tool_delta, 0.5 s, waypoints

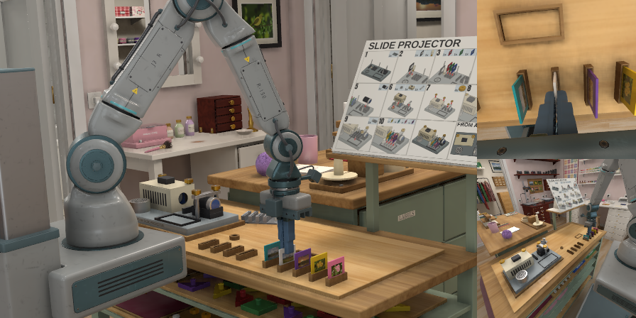R 82 447 1463, 0 100 0, 68 0 -74, 2. Base. Camera 505, -1 17 99, 100 5 0

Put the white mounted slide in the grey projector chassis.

R502495467500500499498 B500500500
